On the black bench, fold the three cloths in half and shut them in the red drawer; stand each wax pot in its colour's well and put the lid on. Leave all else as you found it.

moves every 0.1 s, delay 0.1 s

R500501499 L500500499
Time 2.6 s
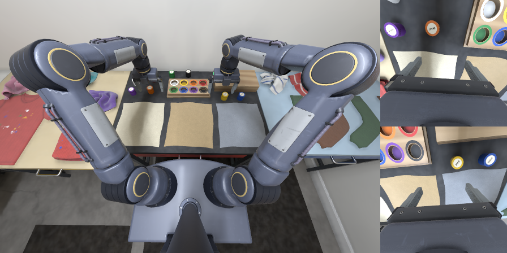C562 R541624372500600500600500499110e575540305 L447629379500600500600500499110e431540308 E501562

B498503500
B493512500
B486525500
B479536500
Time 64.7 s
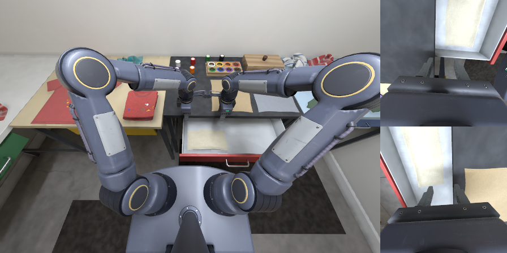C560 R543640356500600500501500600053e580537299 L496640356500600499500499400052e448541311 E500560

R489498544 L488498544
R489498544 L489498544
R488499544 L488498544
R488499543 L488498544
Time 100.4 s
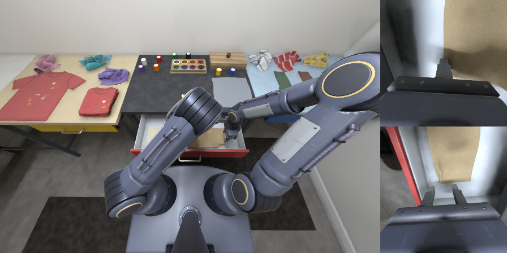C560 R551659331500600500500500600044e576535296 L499682357499591541502541409000e506559300 E500560

L495503493499498500500
L494503493500498500500
L494503493500498500500
L494503493499498500500
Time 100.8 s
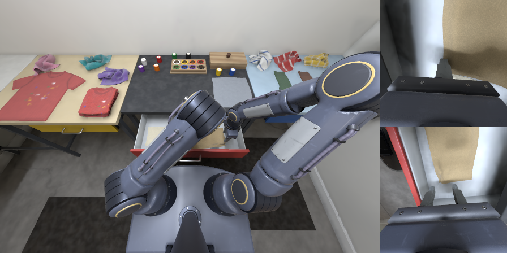C560 R551659331500600500500500600044e576535296 L498682355499591541504541409000e507559298 E500560

L494503493499498500500
L495503494500498500500
L496503495500498501500
L496503495
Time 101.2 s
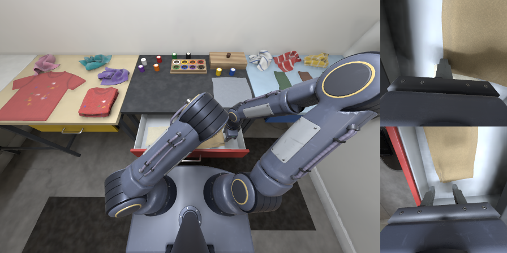C560 R551659331500600500500500600044e576535296 L496682353497591541507541409000e509559296 E500560

hold
hold
hold
L498498497
L498492496
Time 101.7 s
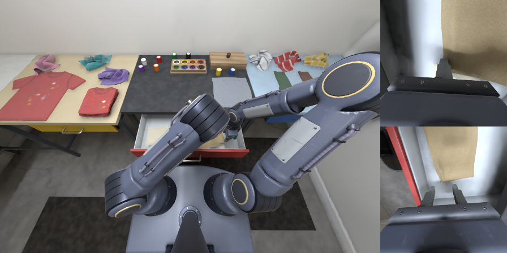C560 R551659331500600500500500600044e576535296 L496682352497591541507541409000e509559295 E500560

L498486497
L498483497499500499510
L496482496497501499509
L494481496495502500516
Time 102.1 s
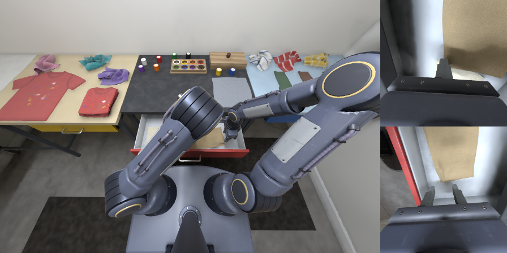C560 R551659331500600500500500600044e576535296 L495676351497591540507540409000e503552295 E500560

L493480496494502500500e429471526
R499500500 L492480497493503500515e423479526
R498496504 L492478498491503500500e425486519
R496491510 L492478496490503500514e435492512
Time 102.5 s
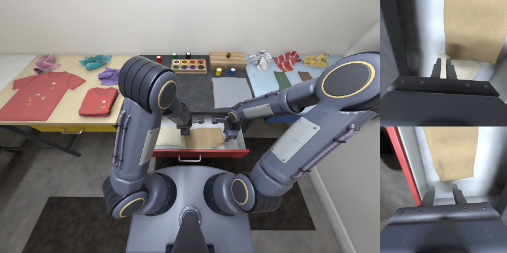C560 R551659331500600500500500600044e576535296 L493668349498595532504532405019e476541304 E500560

R495486514 L492479495491503499500
R494483516 L492478497492503499504
R493482519 L493477502492502500500
R493481521 L494476508493501500505
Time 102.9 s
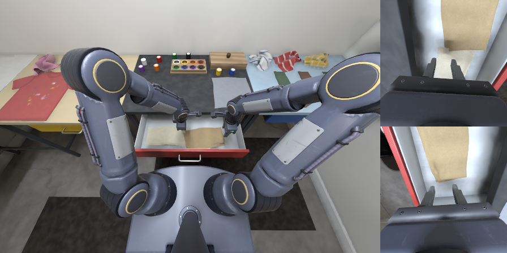C560 R548652338500600500500500600044e576535294 L489656348500598518499518402037e449538307 E500560

R493481522 L494475512494500500500
R493482523 L494476515494500500504
R493485523 L495479517495500500500
R492488523 L495483519496500500500
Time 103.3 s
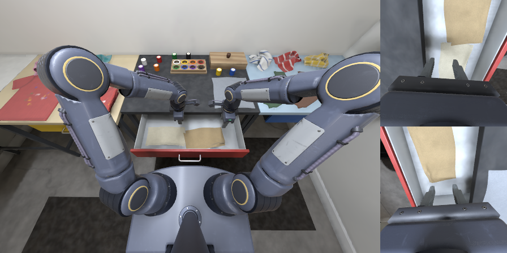C560 R546645347500600500500500600044e575535295 L487646353500600509499509400046e443538306 E500560

R492492526 L496489522497500500500
R492496529 L498495525
R491498532 L498498528499499500500
R490498535 L498498530
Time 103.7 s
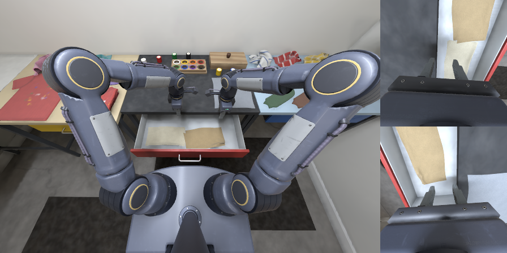C560 R542640358500600500500500600044e573538302 L485640363500600504499504400046e442541310 E500560

R489498537 L498499533499500500500
R488498538 L497499534
R489499537 L498499533499500500500
R489498537 L498498533
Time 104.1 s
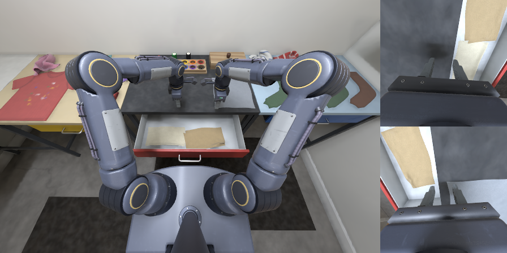C560 R538639375500600500500500600044e568545312 L484639378500600502500502400046e444548317 E500560

R489498537 L499498533
R490499534 L499499530500500500500
R491499531 L499499528
R492499528 L499499526500500500500
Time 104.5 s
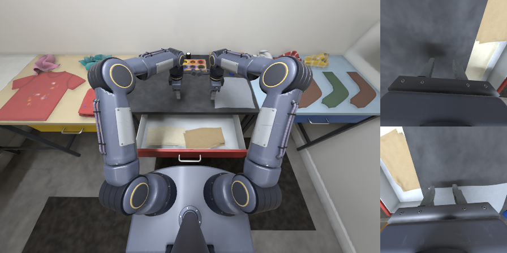C560 R533638391500600500501500600044e562554323 L484638392500600501500501400046e448556325 E500560

R493499523 L499499521
R494500518 L499500516500500500500
R497500509 L499500508
hold
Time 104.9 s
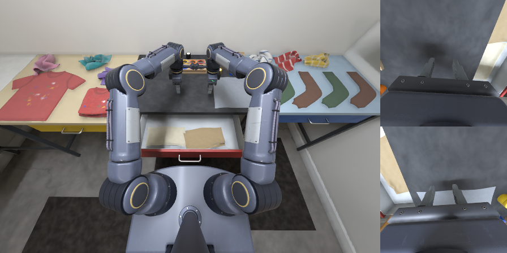C560 R530638401500600500500500600044e556562329 L483638402500600500500500400046e452565331 E500560

R500500499
hold
hold
B500493500
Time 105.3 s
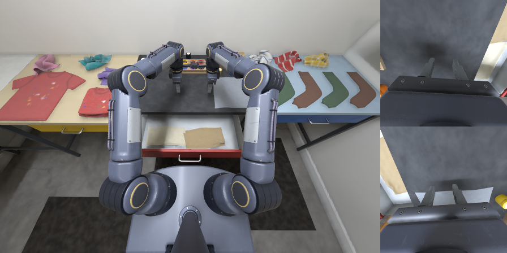C560 R530638402500600500500500600044e556563330 L483638403500600500500500400046e452565331 E500560

B501482500
B503469500
B503459499
R502501500 B504450499
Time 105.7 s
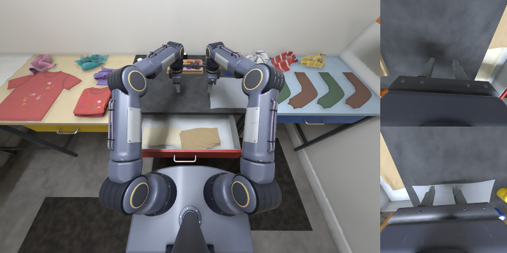C560 R530638402500600500500500600044e554563330 L483638403501600500500500400046e450565331 E500560

B504443500
B505439500
B505437499
B504438499
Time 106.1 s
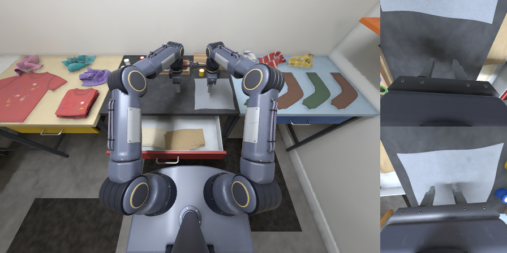C560 R530638402500600500500500600044e556563330 L483638403500600500500500400046e452565331 E500560

B504442500
B504449500
B503459499
B502469499
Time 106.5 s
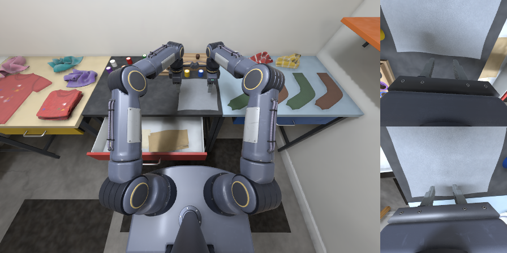C560 R530638403500600500500500600044e555563330 L483638403500600500500500400046e452565331 E500560

L499501499500500500500 B502480500
hold
hold
hold
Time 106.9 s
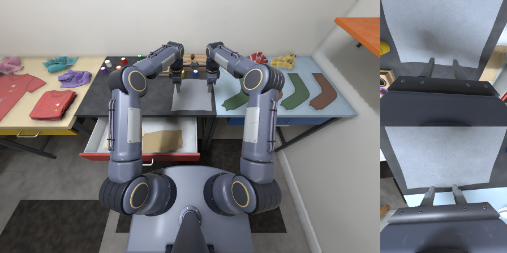C560 R529638402500600500500500600044e555563330 L483638403500600500500500400046e452566331 E500560

hold
hold
hold
hold
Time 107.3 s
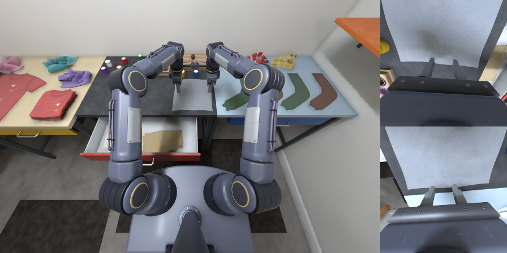C560 R530638402500600500500500600044e556563330 L483638403500600500500500400046e452566331 E500560

R500501499 L500501499
R500506501 L499504500
R499513503 L499508500
R499518505 L498511501
R499520505 L498513502
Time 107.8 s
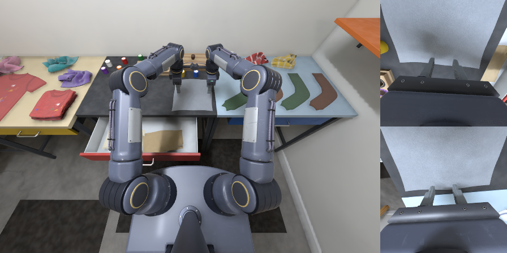C560 R529642404500600500500500600044e555565331 L483640403500600500500500400046e452566332 E500560

R499519505 L498514502
R499518504 L498514502
R499512501 L498512502
R500508499 L499510501
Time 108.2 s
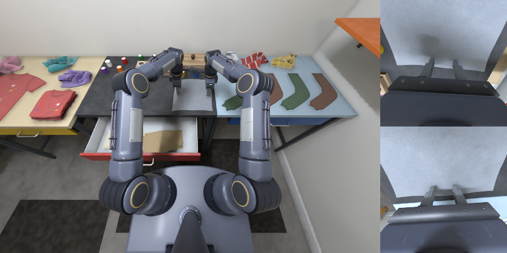C560 R529650406500600500500500600044e554571334 L482646405500600500500500400046e452570333 E500560

R500506499
R500505499
R500503499
R500503499
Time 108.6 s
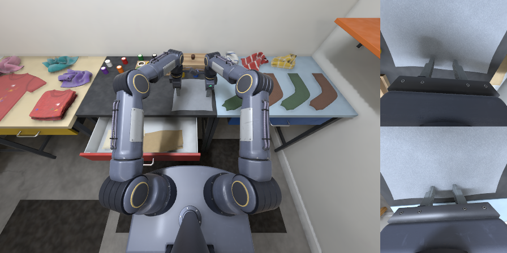C560 R529651406500600500500500600044e554571335 L482648405500600500500500400046e452571334 E500560

L500501499
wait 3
R500503499500500500490
R500503499500500500490
R500503499500500500490
hold
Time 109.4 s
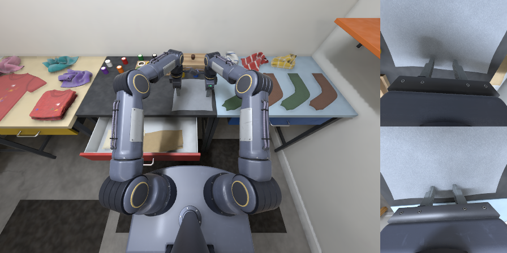C560 R529651406500600500501500600044e554572335 L482648405500600500500500400046e452571334 E500560

R500503498500500500503
hold
R500503499500500500492
hold
R500503499500500500490
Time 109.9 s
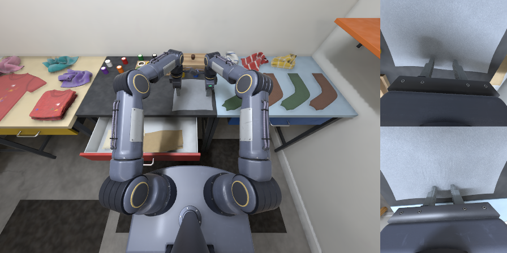C560 R529651406500600500501500600036e554572335 L482648405500600500500500400046e452571334 E500560

R500503498500500500490
R500503498500500500503
hold
R500503498500500500493
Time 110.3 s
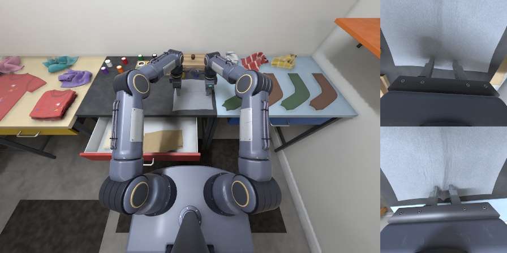C560 R529651406500600500501500600028e554572335 L482648405500600500500500400046e452571334 E500560

R500503498500500500490
R500503498500499500490
R500503498500499500490
R500503499500500500500
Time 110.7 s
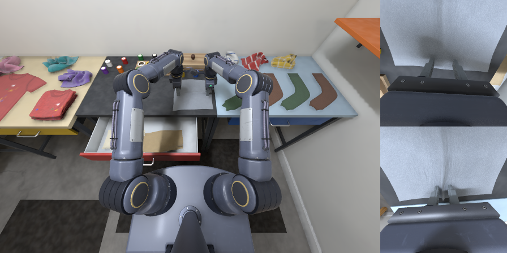C560 R529651406500600500500500600019e554572335 L482648405500600500500500400046e452571334 E500560

R500503499500500500490
hold
R500503499500500500495
R500503499500500500495
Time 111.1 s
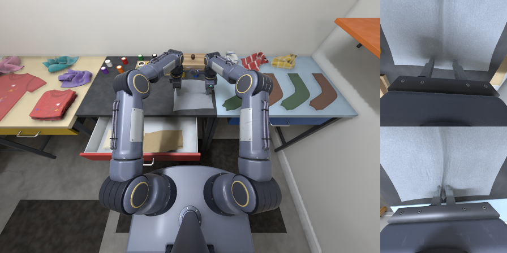C560 R529651406500600500500500600010e554572335 L482648405500600500500500400046e452571334 E500560

hold
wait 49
L500503499
L500506499
L499508500
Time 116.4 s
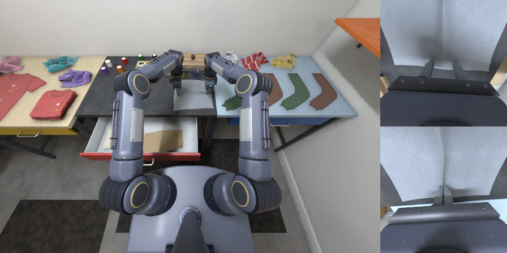C560 R529651406500600500500500600002e554572335 L482648405500600500500500400046e452571334 E500560

L500508500
L500508499
L500507499
hold
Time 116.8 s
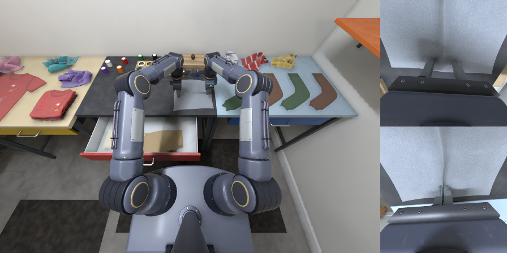C560 R529651406500600500500500600002e554572335 L482651405500600500500500400046e453572335 E500560

hold
L500503500500500500490
L500503500500500500490
L500503500500500500490
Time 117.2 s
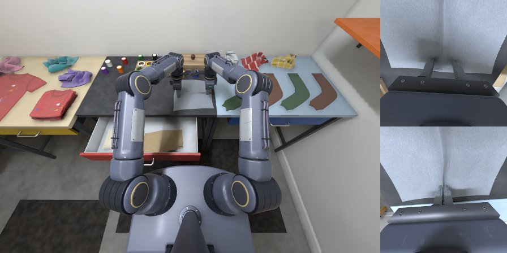C560 R529651406500600500500500600002e554572335 L482651405500600500500500400046e453573335 E500560

hold
hold
hold
L500503498500500500490
L500503498500500500490
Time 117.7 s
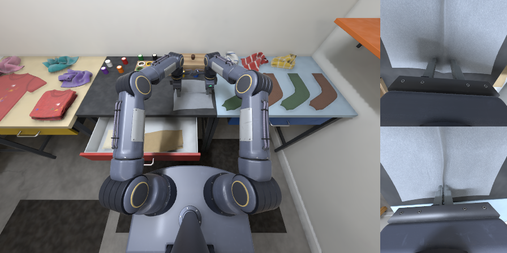C560 R529651406500600500500500600002e554572335 L482651406500600500500500400037e453573335 E500560

hold
hold
L500503499500500500490
L500503499500500500490
L500503499500500500490
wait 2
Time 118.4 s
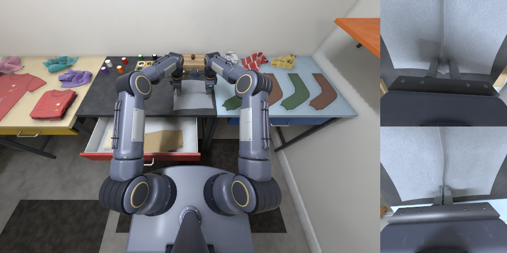C560 R529651406500600500500500600002e554572335 L482651405500600500500500400018e453573335 E500560

L500503499500500500503
L500503499500500500492
L500503498500500500490
L500503498500500500490
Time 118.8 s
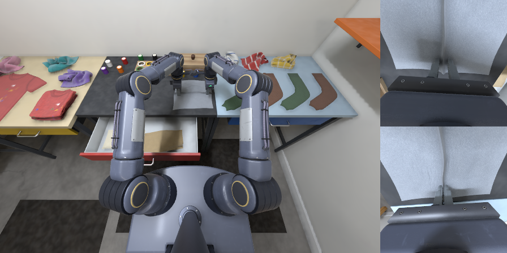C560 R529651406500600500500500600002e554572335 L482651406500600500500500400021e453573335 E500560

L500503498500500500490
hold
hold
L500503499500500500494
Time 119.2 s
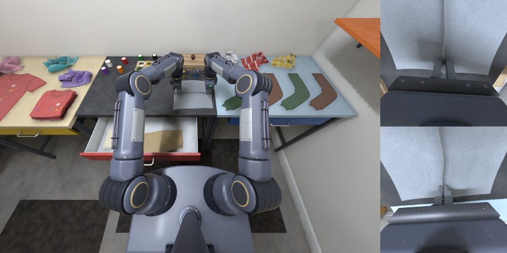C560 R529651406500600500500500600002e554572335 L482651405500600500500500400011e453573335 E500560

L500503499500500500494
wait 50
R500500499 L500500500
R500496499 L500496500
R500490498 L500490499
